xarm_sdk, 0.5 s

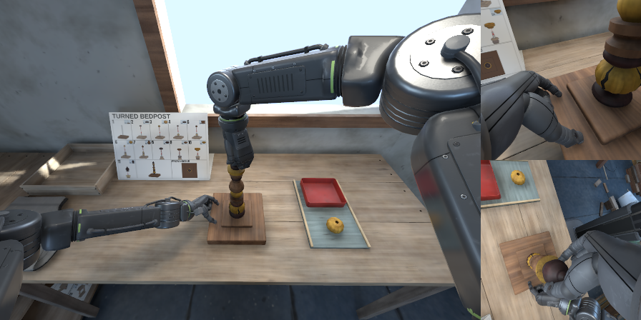R 516 11 1091, 41 26 -88, -74 -47 -48, 22, tips 13 14 105, 13 61 106, 5 38 52, -9 35 47, -18 35 42. L 522 94 825, -2 -58 -82, -100 4 0, 43, tips 15 -1 105, 14 -77 106, 5 -36 61, -8 -34 55, -18 -33 49. Base. Head 0 42. Camera 137 1 1433, 74 0 -67, 0 -100 0
right.set_servo_cartesian([516.2, 10.9, 1090.6, -151.2, -0.2, -57.5])
right.set_gripper_position(235)
right.move_thumb(13.4, 14.5, 104.5)
right.move_index(13.0, 60.7, 105.5)
right.move_middle(5.4, 38.0, 52.5)
right.move_ring(-8.6, 35.3, 47.1)
right.move_little(-18.3, 35.3, 42.5)
left.set_servo_cartesian([522.0, 93.5, 824.6, -179.7, -35.1, -92.2])
left.set_gripper_position(453)
left.move_thumb(14.8, -1.0, 104.5)
left.move_index(13.8, -76.9, 106.0)
left.move_middle(5.1, -36.4, 61.2)
left.move_ring(-7.9, -34.3, 54.5)
left.move_little(-18.1, -33.4, 49.1)
base.move(0.0, 0.0, 0.0)
head.move(0.0, 42.1)

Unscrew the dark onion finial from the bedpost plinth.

right.set_servo_cartesian([516.2, 15.2, 1089.5, -150.7, -0.3, -117.7])
right.set_gripper_position(336)
right.move_thumb(13.1, 6.7, 104.5)
right.move_index(13.0, 70.4, 105.5)
right.move_middle(5.4, 37.0, 56.5)
right.move_ring(-8.6, 35.3, 49.1)
right.move_little(-18.3, 34.3, 45.5)
left.set_servo_cartesian([521.9, 93.7, 822.2, -179.9, -35.0, -92.0])
left.set_gripper_position(463)
left.move_thumb(13.1, -0.5, 104.3)
left.move_index(12.9, -77.4, 105.4)
left.move_middle(5.1, -36.4, 61.3)
left.move_ring(-7.9, -34.3, 54.7)
left.move_little(-18.0, -33.4, 49.1)
base.move(-0.2, 0.2, 0.0)
head.move(-0.1, 42.1)
